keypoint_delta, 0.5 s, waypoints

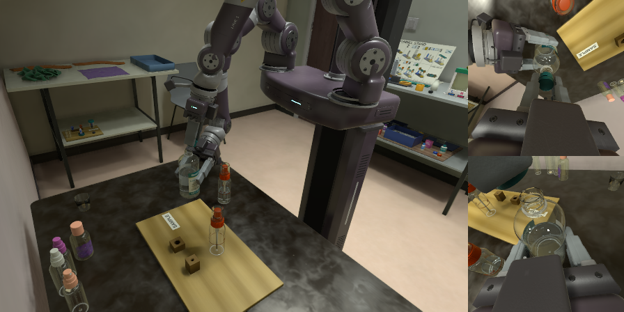R -115 472 725, -37 42 -83, -91 -1 41, 61. L -102 350 728, -24 97 -1, -23 -7 -97, 25. Base. Camera 537, 2 48 88, 100 -4 0

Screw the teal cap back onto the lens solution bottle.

R500500500493500503507500497 L499501501502501507497500492 B500500500
